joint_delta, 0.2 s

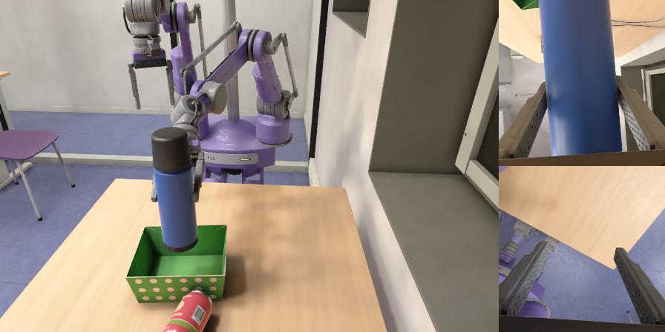R joints -5 7 67 0 81 159, 440 -140 328, 0 1 -100, 43 -90 -1, 80. L joints -20 33 97 -54 28 58, 753 -10 233, 90 6 -42, -7 100 -1, 73. Torso joints 263. Camera 1368 196 634, -88 -7 -47, -8 100 0

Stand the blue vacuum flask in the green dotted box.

L500504514499499501490
